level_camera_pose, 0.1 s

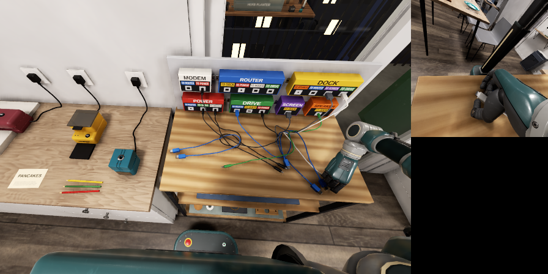R 504 661 202, 13 99 -11, -62 0 -78, 16, tips 18 25 107, 17 69 108, 6 44 74, -10 40 66, -21 39 60. Base. Head 3 57. Camera 665, 0 84 54, 100 0 0
R626665301513599489438500422016t500500500i500500500m500500500r500500500l500500500 B500500500 E500500

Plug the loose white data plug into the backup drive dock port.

R626666301513599489438500422016 E499500
